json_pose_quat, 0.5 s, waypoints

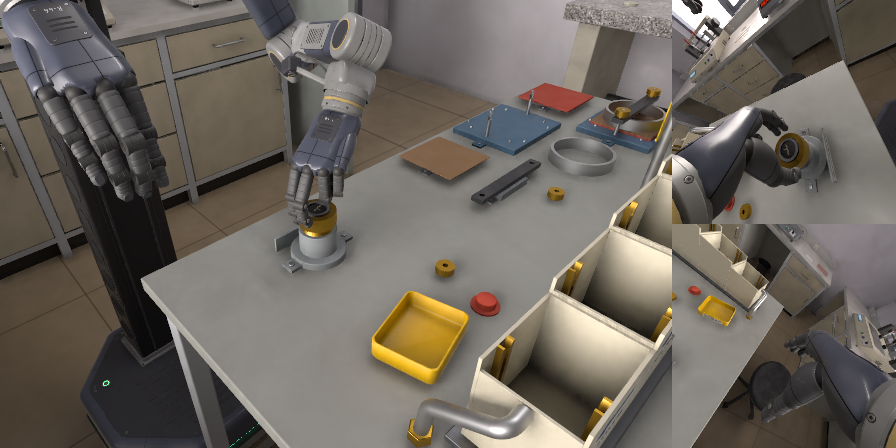R 468 -156 284, 0 0 -100, 100 0 0, 96, tips 15 -12 123, 21 106 124, 4 106 125, -13 107 122, -28 104 102. L 447 106 94, 0 0 -100, -30 95 1, 63, tips 15 -9 125, 24 -87 126, 6 -87 125, -10 -40 66, -21 -39 59. Base. Camera 911 -304 506, -58 56 -59, 70 71 -1
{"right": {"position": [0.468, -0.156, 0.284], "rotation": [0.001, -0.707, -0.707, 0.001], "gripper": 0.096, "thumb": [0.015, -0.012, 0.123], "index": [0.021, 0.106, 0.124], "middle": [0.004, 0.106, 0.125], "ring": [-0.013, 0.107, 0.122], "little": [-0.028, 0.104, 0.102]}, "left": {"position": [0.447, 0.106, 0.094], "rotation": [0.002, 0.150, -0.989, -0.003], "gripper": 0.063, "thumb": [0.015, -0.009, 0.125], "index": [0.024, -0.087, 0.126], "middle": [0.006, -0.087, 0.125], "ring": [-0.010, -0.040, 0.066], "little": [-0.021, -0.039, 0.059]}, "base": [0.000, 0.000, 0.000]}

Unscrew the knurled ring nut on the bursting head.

{"right": {"position": [0.468, -0.155, 0.284]}, "left": {"position": [0.447, 0.107, 0.081], "rotation": [0.001, 0.073, -0.997, 0.001], "gripper": 0.038, "thumb": [0.015, -0.010, 0.125], "index": [0.024, -0.071, 0.125], "middle": [0.007, -0.071, 0.125], "little": [-0.022, -0.039, 0.060]}}
